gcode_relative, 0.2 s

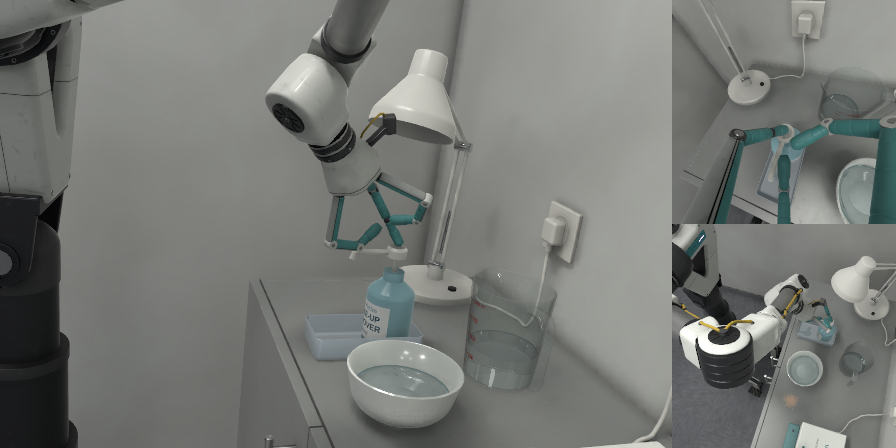R 511 105 176, 57 38 -73, 8 -91 -42, 9, tips 0 2 200, 13 8 146, -14 8 146. Camera 279 -867 498, 13 95 -30, 99 -11 11

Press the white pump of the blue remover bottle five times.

G91 G1 X0.1 Y0.3 Z2.2 A0.0 B0.0 C0.0 S10.8
